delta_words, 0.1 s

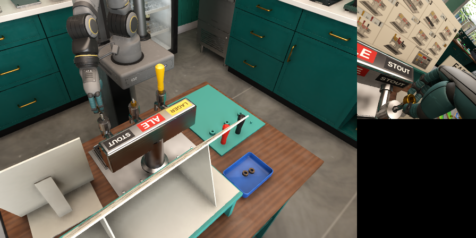R -220 478 527, 0 100 0, 16 0 -99, 12, tips 13 26 105, 20 51 105, 5 49 106. Base. Camera 747, 1 71 71, 100 -2 0

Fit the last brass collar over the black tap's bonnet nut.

R right 1 down 3 tipaway 0 close 12t500509498i499496499m500495498 B500500500
